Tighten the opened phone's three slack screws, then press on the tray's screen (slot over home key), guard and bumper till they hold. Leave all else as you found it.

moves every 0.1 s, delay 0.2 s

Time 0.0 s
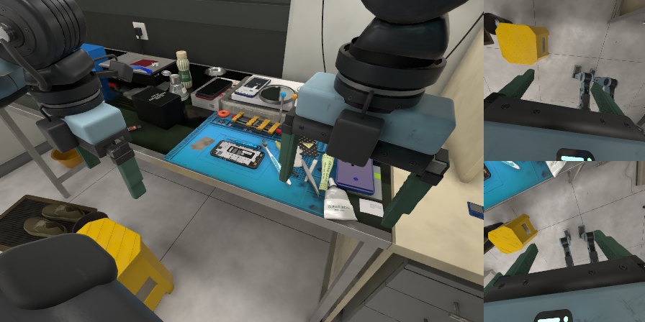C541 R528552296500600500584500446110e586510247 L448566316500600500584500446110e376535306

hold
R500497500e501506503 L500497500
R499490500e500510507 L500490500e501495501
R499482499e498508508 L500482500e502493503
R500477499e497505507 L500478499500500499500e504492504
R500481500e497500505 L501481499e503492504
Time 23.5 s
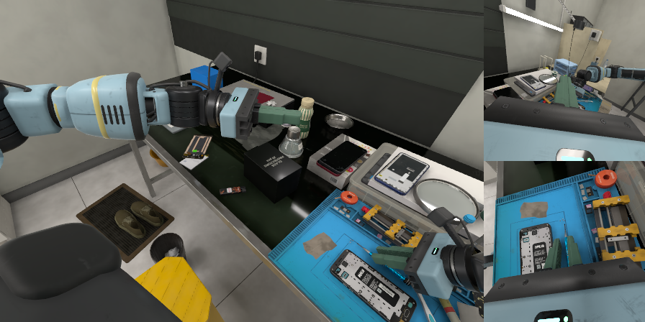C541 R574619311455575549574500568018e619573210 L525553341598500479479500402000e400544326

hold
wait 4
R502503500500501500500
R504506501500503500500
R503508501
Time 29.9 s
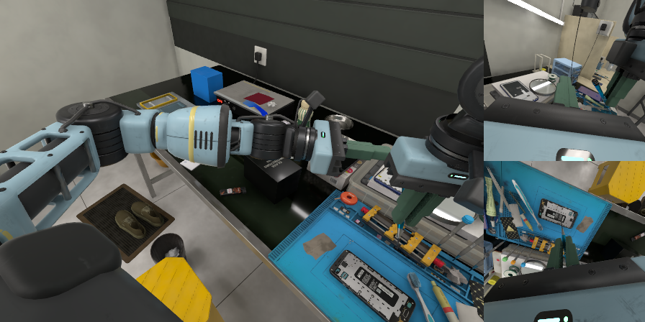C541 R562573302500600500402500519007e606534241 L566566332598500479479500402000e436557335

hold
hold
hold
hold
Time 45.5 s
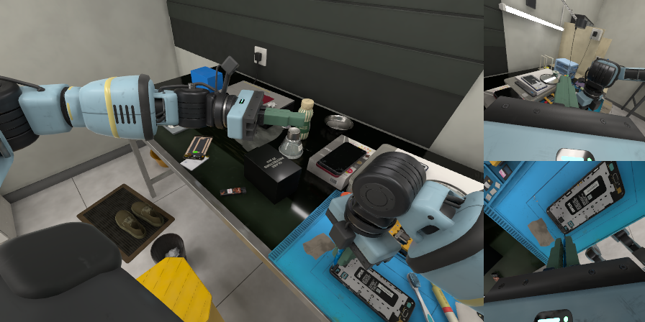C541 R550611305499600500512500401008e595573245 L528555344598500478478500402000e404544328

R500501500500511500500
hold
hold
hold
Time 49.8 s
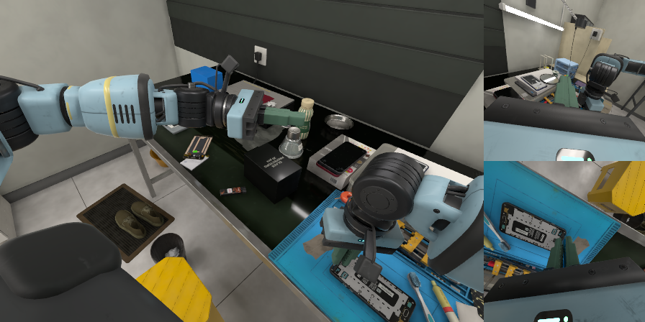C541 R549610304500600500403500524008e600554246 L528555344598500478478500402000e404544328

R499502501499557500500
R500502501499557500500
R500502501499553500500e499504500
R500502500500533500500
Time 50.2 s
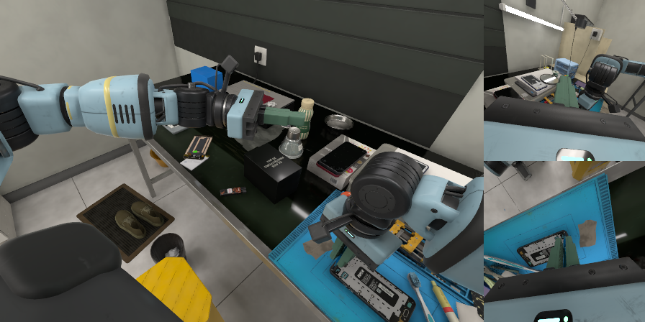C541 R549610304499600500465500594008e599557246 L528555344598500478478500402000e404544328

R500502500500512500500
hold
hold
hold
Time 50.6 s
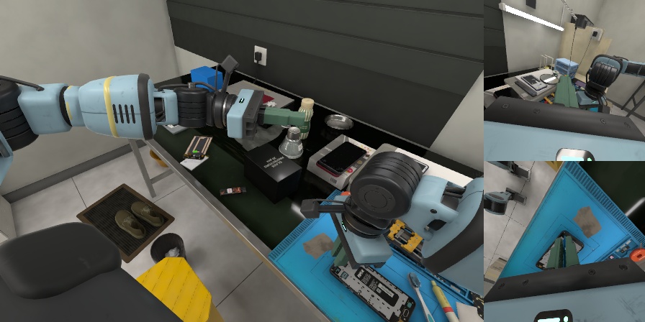C541 R549610305499600500495500600008e599557246 L528555344598500478478500402000e404544328

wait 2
R500502500499524500500
R501502501499548500500
R501502501499556500500
R501502501499557500500e498505500
R501502501499557500500
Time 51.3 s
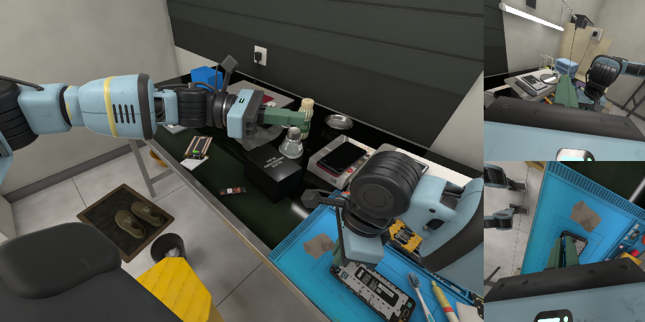C541 R549610305499600500530500596008e599559246 L528555344598500478478500402000e404544328

R501502500499557500500
R501502500499557500500e499507499
R501502500499557500500
R502502500499557500500
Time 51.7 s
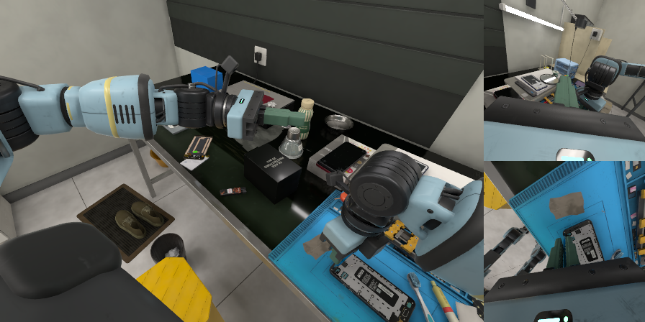C541 R549611305500600500592500539008e598562246 L528555344598500478478500402000e404544328

R502502499499557501500
R501502499500557501500e500508497
R501502499499557500500
R501502499499557500500
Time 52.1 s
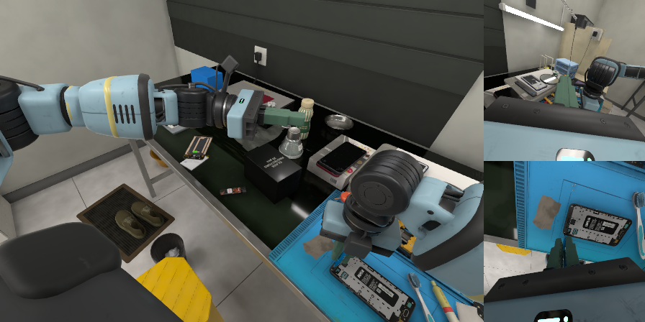C541 R550611305499600500584501445008e598566245 L528555344598500478478500402000e404544328

R500502498499557500500e498510498
R500502498499557500500
R500502498499553501500
R500502499500533500500
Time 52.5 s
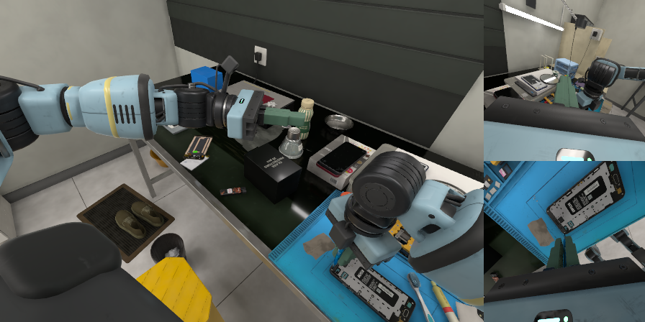C541 R550611305500600500523500403008e597569245 L528555344598500478478500402000e404544328

R500502500500512500500
R500502500
hold
hold
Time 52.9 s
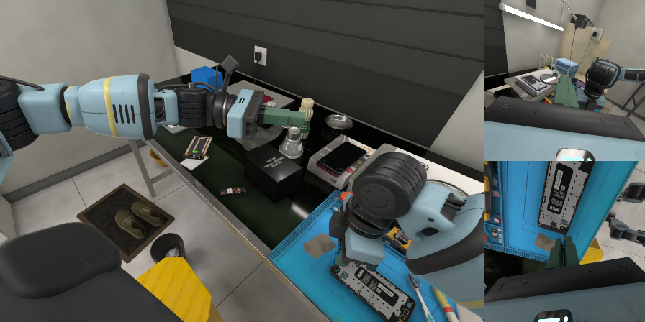C541 R550611305500600500472500404008e596572245 L528555344598500478478500402000e404544328

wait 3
R500499500
R500497500500496500500
R500496500500476500500e503491501
R501498500500455500500e505488501
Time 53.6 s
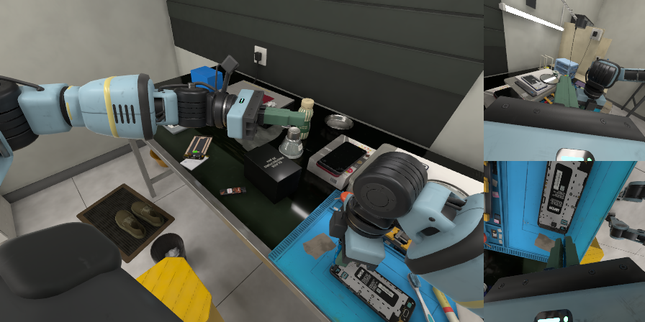C541 R550610304499600500474500403008e596572245 L528555344598500478478500402000e404544328

R501499501501446500500
R500500501501445500500
R499500501501445500500
R499500501500445500500e502489502
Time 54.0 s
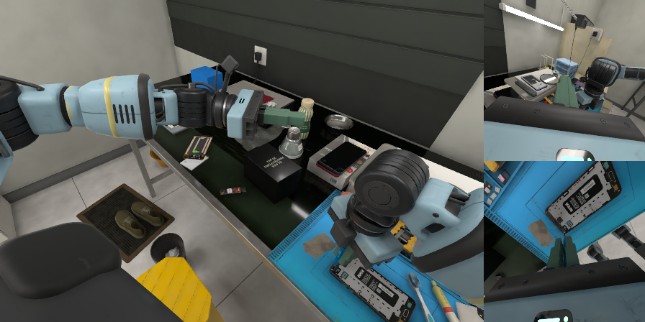C541 R550609305499600500538500408008e597568245 L528555344598500478478500402000e404544328

R499500501500445499500
R499499501501445500500
R498500500501445500500
R499500500501445500500e502491501
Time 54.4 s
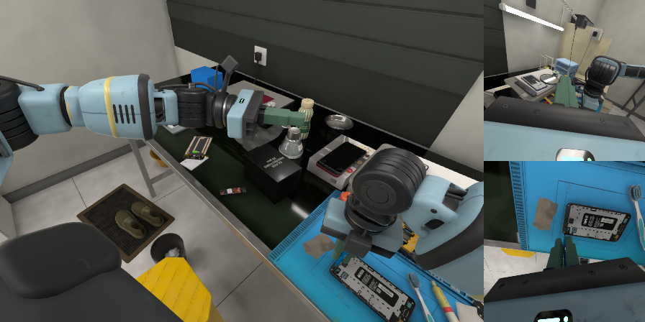C541 R550610305499600500597501477008e598564246 L528555344598500478478500402000e404544328

R499500500500445500500
R499500500500445500500
R498500499501445500500
R499499499501445500500e502492500
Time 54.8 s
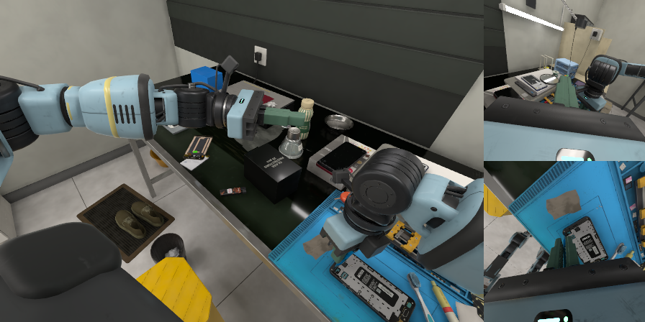C541 R549610305499600500587501549008e598561246 L528555344598500478478500402000e404544328

R500500499501445499500
R500500499501445499500
R500500499501445500500
R500500499500445500500
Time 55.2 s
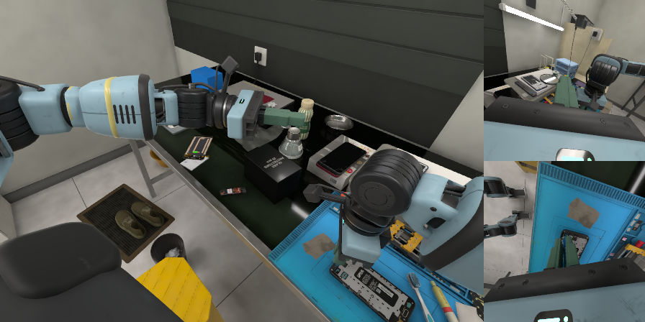C541 R549610305500600500522500598008e599559247 L528555344598500478478500402000e404544328

R500500498500445500500e502493500
R500500499501445500500
R501500499501445500500
R502500499501444500500
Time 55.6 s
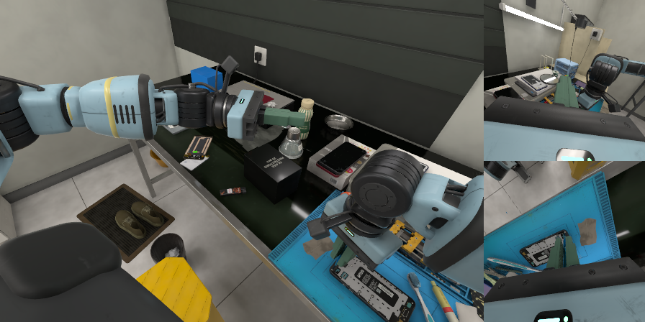C541 R549609304499600500441500581008e599556246 L528555344598500478478500402000e404544328

R502500500501444500500e502492500
R501500500501445500500
R501499500501445499500
R501500500501450500500
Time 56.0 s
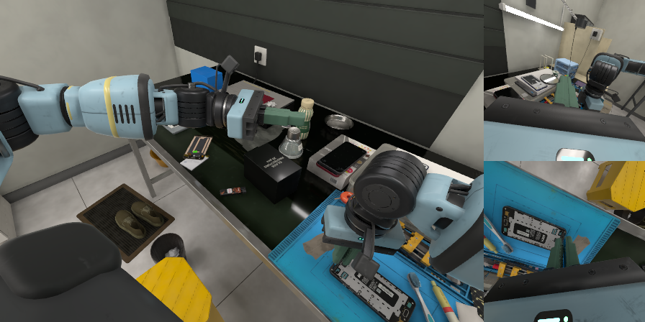C541 R549609304499600500400499499008e600553246 L528555343598500478478500402000e404544328

R501501500500473500500
R500503500500499500500
R499503500500515500500
R499503500500525500500
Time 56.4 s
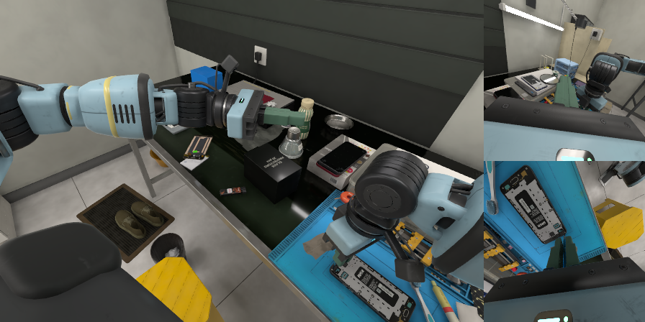C541 R550610304499600500410500456008e601553246 L528555343598500478478500402000e404544328

R499502500499539500500e499502500
R499502500499551500500
R499502500499556500500
R499502500499556500500e499504500
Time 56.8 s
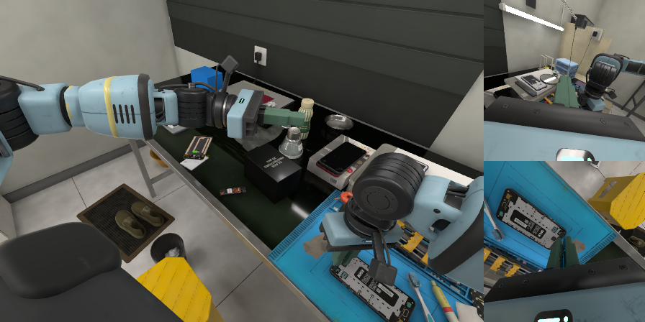C541 R549611304500600500400500503008e600555246 L528555344598500478478500402000e404544328

R499502501499556500500
R499502501500557500500
R500502501500557500500
R500502501499553501500e499504500
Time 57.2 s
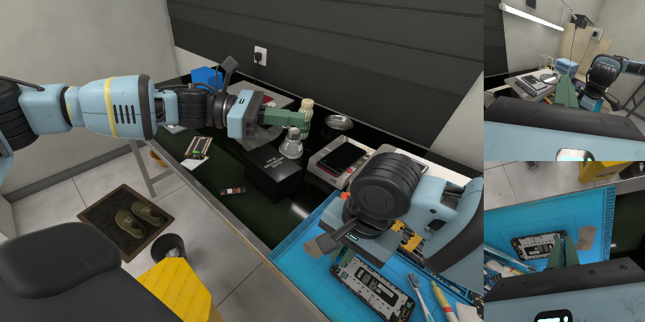C541 R549611304500600500437500578008e600556247 L528555344598500478478500402000e404544328

R500502501499533500500
R500502500500511500500
hold
R500502500500500500500
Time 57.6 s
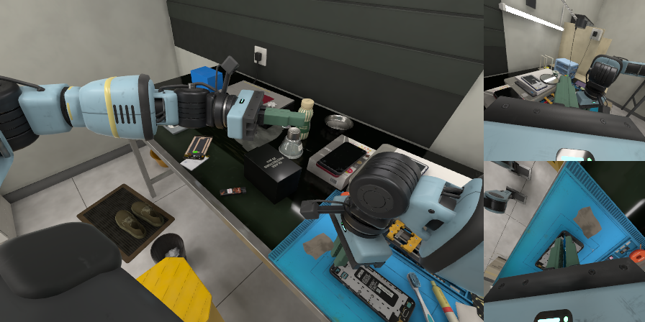C541 R549611305500600500494500600008e599558247 L528555344598500478478500402000e404544328

hold
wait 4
R500502501499523500500
R501502501499547500500
R501502501499556500500
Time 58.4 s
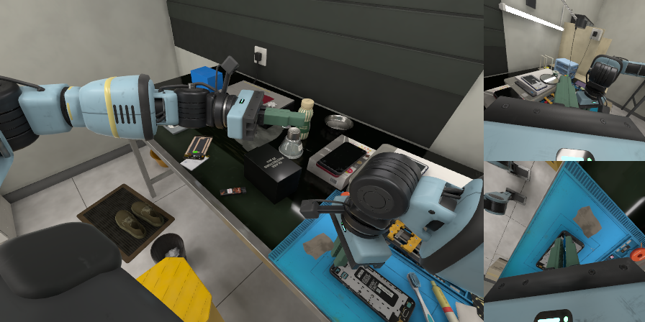C541 R549611305500600500495500600008e599558246 L528555344598500478478500402000e404544328

R501502501499557500500e499506499
R501502501500557500500
R501502501500557500500
R502502500499557501500e499507499
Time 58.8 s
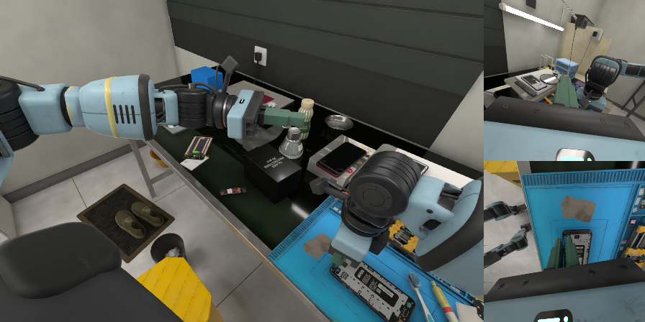C541 R549611305500600500567501574008e598561247 L528555344598500478478500402000e404544328

R502502500499557501500
R502502500499557500500
R501502500499557500500
R501502499499557500500e499508498
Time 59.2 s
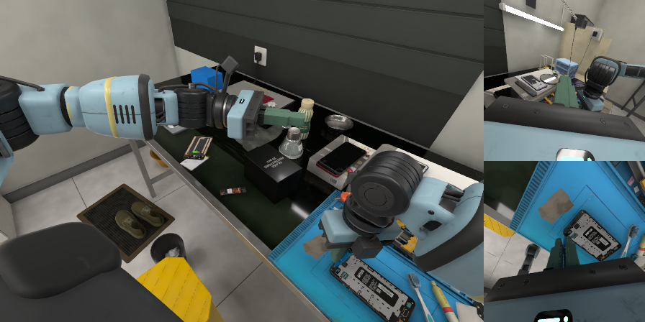C541 R550611305499600500600501496008e598564246 L528555344598500478478500402000e404544328

R501502499499556500500
R501502499499556500500
R501502498500557500500
R500502498500557500500e498510497
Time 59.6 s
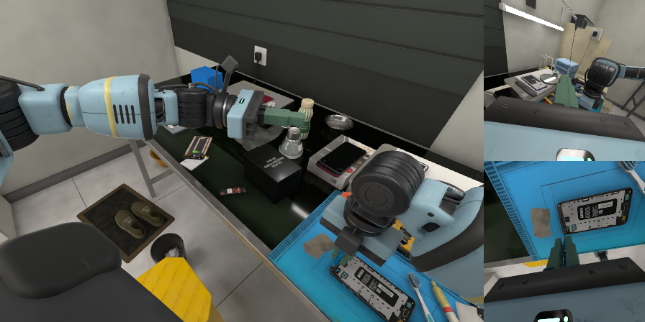C541 R550611305499600500562500421008e597568245 L528555344598500478478500402000e404544328

R500502498499553501500
R500502499499533501500
hold
hold
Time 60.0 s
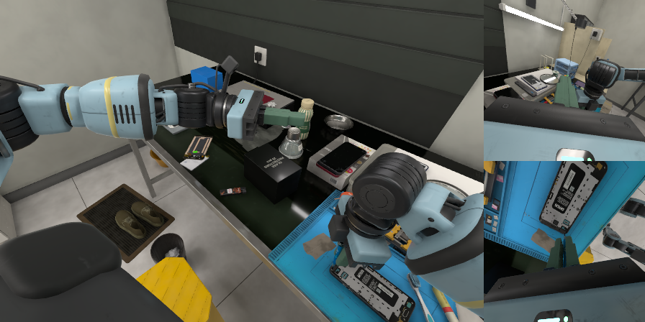C541 R550611304499600500476500403008e595573244 L528555344598500478478500402000e404544328

R500502500500500500500
hold
hold
hold
hold
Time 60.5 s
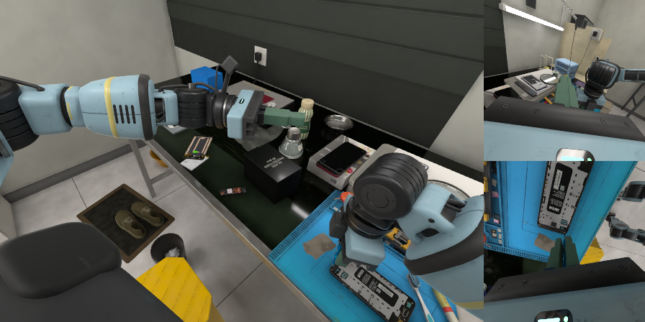C541 R550611305499600500472500404008e595573244 L528555344598500478478500402000e404544328

hold
R500499500
R500497500500496500500
R500497500500476499500e507482502
R501498500501455499500
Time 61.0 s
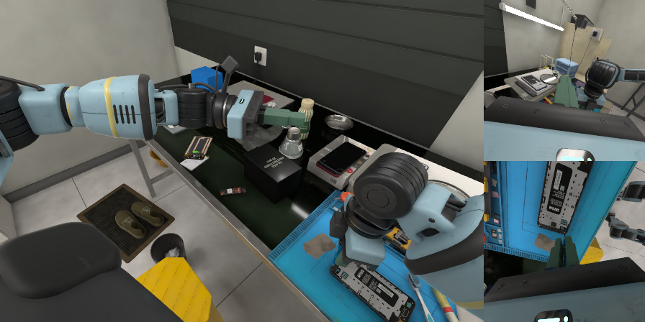C541 R550610304499600500474500403008e595573244 L528555344598500478478500402000e404544328

R502498501501447500500e507483501
R500500501500445500500
R499500502500445500500
R499500501500445500500
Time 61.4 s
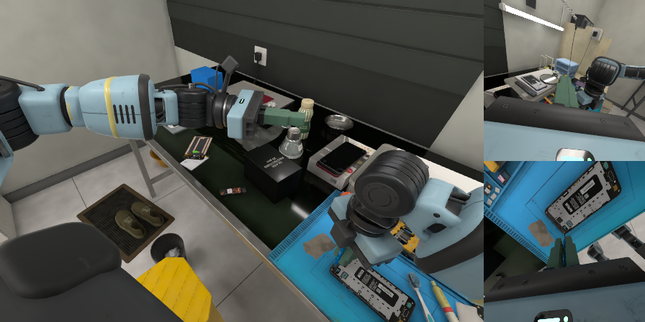C541 R550610305500600500548500412008e598565245 L528555344598500478478500402000e404544328

R499500501501445500500
R499500501501445500500e501491502
R498500500500445500500
R498499500500445500500
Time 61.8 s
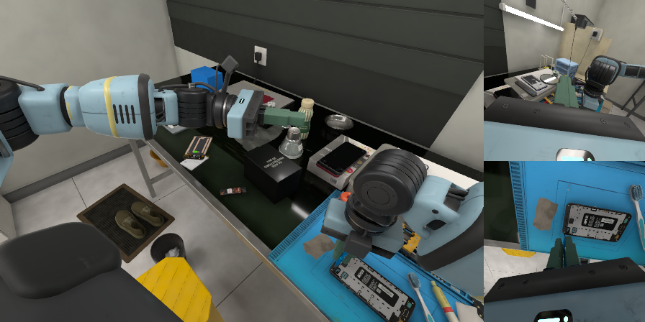C541 R550610305499600500597501477008e598562246 L528555344598500478478500402000e404544328

R498500500501445500500
R499500500501445500500e502493500
R499500499501445500500
R499500499501444500500
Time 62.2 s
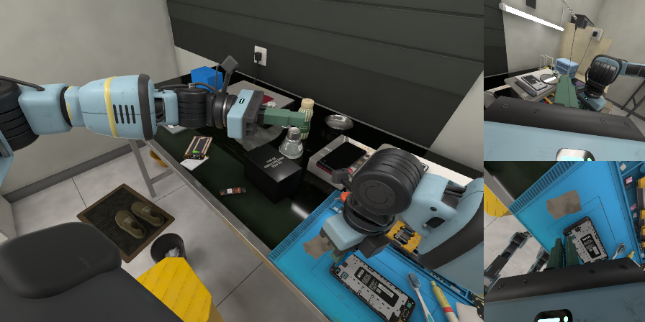C541 R549610305499600500587501548008e598561246 L528555344598500478478500402000e404544328

R500500499501444499500e501493501
R500500499501445499500
R500500498500445500500
R500499498500445500500
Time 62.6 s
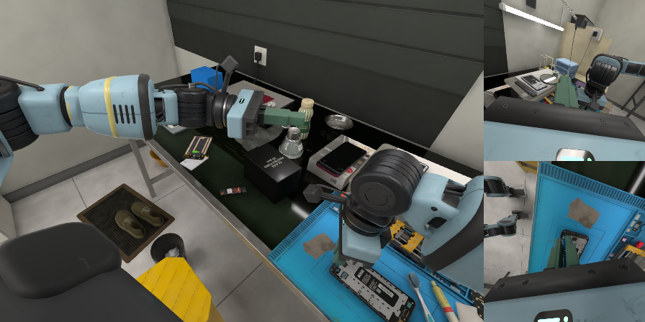C541 R549610305500600500521500598008e599557246 L528555344598500478478500402000e404544328

R500500499501445500500e502494499
R501500499501445500500
R501500499501445500500
R501500500501445500500
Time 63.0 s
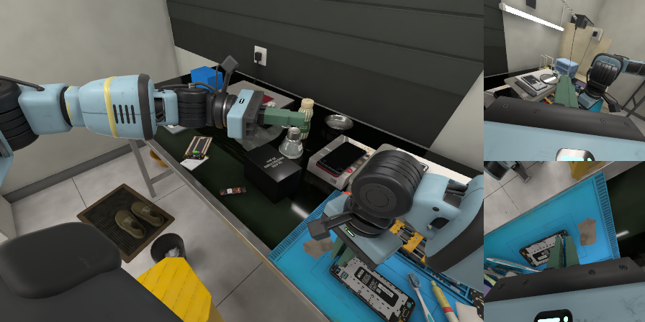C541 R549610304499600500441500581008e600556246 L528555344598500478478500402000e404544328

R501500500501445499500e501494500
R502500500501445499500
R502500500500445500500
R501500500500449500500
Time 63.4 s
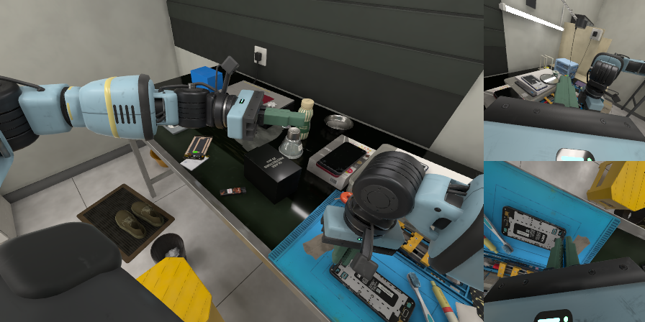C541 R549610304500600500400500509008e600554246 L528555344598500478478500402000e404544328

R500501500
R500502500500499500500
R500504500500515500500e500500500
R499504500500525500500
